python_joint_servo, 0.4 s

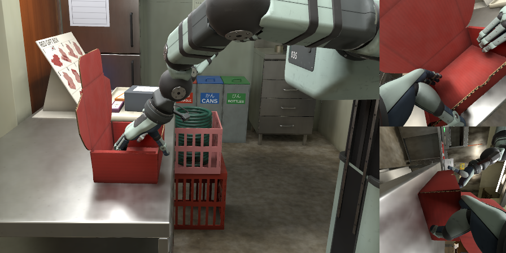R joints 76 65 66 108 -5 -3 -149, 502 -177 881, 61 16 -78, 11 95 29, 34, tips 12 18 104, 18 69 105, 3 60 106, -11 61 102. L joints 100 19 64 103 46 23 -13, 494 3 904, -14 -20 -97, -98 14 12, 81, tips 12 15 101, 18 -93 103, 3 -92 104, -11 -93 101. Torso joints 773. Base. Camera 499 829 1244, -13 -94 -31, -99 13 2
right.servo_j([1.324, 1.139, 1.156, 1.888, -0.084, -0.060, -2.600])
right.gripper.move(0.034)
right.move_thumb(0.012, 0.018, 0.104)
right.move_index(0.018, 0.069, 0.105)
right.move_middle(0.003, 0.060, 0.106)
right.move_ring(-0.011, 0.061, 0.102)
left.servo_j([1.740, 0.329, 1.113, 1.802, 0.811, 0.401, -0.232])
left.gripper.move(0.081)
left.move_thumb(0.012, 0.015, 0.101)
left.move_index(0.018, -0.093, 0.103)
left.move_middle(0.003, -0.092, 0.104)
left.move_ring(-0.011, -0.093, 0.101)
torso.move(0.773)
base.move(0.000, 0.000, 0.000)

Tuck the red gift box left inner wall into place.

right.servo_j([1.426, 1.094, 1.181, 1.972, 0.178, 0.156, -2.595])
right.gripper.move(0.036)
right.move_thumb(0.013, 0.015, 0.104)
right.move_index(0.018, 0.065, 0.105)
right.move_middle(0.004, 0.063, 0.105)
right.move_ring(-0.011, 0.064, 0.102)
left.servo_j([1.740, 0.330, 1.113, 1.805, 0.811, 0.404, -0.229])
left.move_thumb(0.013, 0.013, 0.102)
left.move_index(0.018, -0.094, 0.102)
left.move_middle(0.003, -0.093, 0.103)
left.move_ring(-0.011, -0.093, 0.100)
base.move(0.000, 0.000, 0.001)
